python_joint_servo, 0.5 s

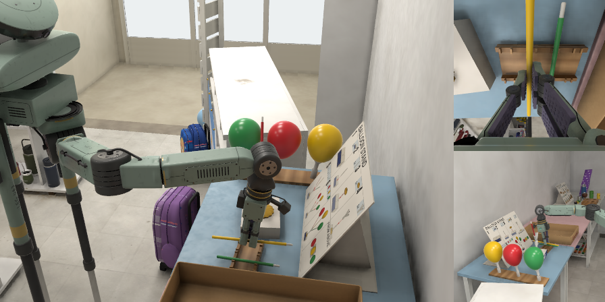R joints 43 101 -93 68 -76 100 22, 814 -99 61, -15 -1 -99, 5 -100 1, 6. Torso joints 619. Base. Camera 1059 -1065 877, -26 84 -48, 96 29 -2
arm.servo_j([0.747, 1.766, -1.618, 1.179, -1.321, 1.744, 0.385])
arm.gripper.move(0.006)
torso.move(0.619)
base.move(0.000, 0.000, 0.000)

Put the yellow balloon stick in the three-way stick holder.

arm.servo_j([1.016, 1.883, -1.409, 1.720, -1.471, 1.375, 0.696])
arm.gripper.move(0.000)
